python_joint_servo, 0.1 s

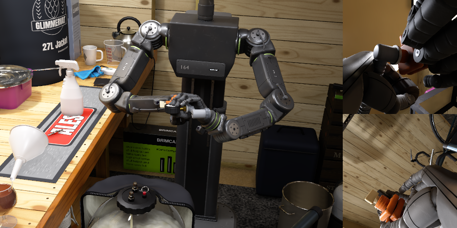R joints 44 25 -67 111 133 64 89, 579 -39 1160, 65 -1 76, 75 20 -63, 36, tips 13 6 105, 12 73 105, 5 37 62, -9 34 55, -19 34 49. L joints 57 21 -60 70 -156 -42 -167, 646 -30 1188, 66 -75 7, 33 21 -92, 14, tips 16 -25 104, 16 -51 106, 3 -51 105, -11 -47 101, -23 -47 92. Torso joints 779. Camera 1878 141 1762, -89 -13 -43, -16 99 3
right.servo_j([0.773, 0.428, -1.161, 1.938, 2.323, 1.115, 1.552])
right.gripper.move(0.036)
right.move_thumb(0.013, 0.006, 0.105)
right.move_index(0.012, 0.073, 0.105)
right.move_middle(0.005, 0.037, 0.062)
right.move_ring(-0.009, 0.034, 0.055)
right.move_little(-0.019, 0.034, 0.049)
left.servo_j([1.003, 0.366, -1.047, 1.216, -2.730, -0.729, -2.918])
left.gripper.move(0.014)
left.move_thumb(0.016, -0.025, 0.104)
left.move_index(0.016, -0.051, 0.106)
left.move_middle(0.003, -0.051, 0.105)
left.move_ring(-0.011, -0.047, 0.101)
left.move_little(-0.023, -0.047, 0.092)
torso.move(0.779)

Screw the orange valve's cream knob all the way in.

right.servo_j([0.735, 0.441, -1.200, 1.956, 2.261, 1.142, 1.588])
right.move_little(-0.018, 0.034, 0.048)
left.servo_j([1.003, 0.367, -1.047, 1.218, -2.730, -0.726, -2.918])
left.gripper.move(0.001)
left.move_thumb(0.016, -0.059, 0.087)
left.move_index(0.017, -0.030, 0.097)
left.move_middle(0.004, -0.043, 0.101)
left.move_ring(-0.010, -0.045, 0.100)
left.move_little(-0.023, -0.048, 0.092)
